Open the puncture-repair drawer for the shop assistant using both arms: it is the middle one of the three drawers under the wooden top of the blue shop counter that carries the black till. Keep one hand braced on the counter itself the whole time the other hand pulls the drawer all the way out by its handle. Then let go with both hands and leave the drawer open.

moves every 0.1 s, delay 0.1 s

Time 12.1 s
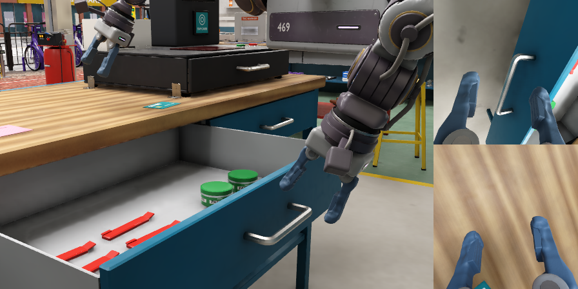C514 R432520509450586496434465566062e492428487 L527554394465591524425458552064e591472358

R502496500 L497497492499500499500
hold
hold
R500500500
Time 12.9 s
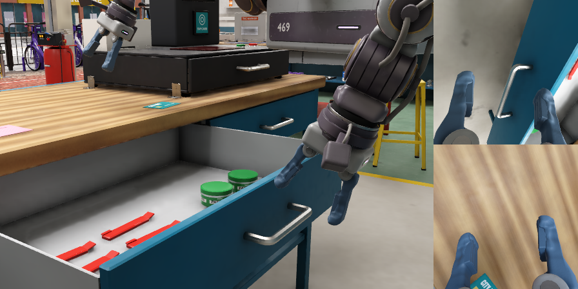C514 R433518509450586496434465566065e493428487 L526553391466591523425459552065e591472358

hold
hold
hold
hold
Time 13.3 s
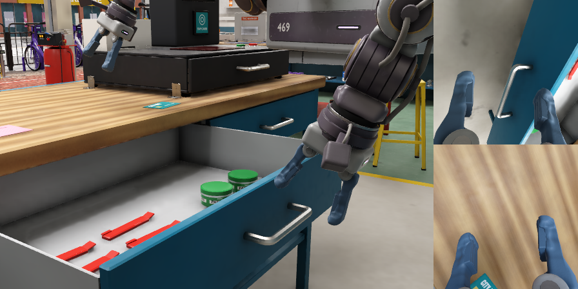C514 R433518509450586496434465566065e493428487 L526553391466591523425459552065e591472359

done
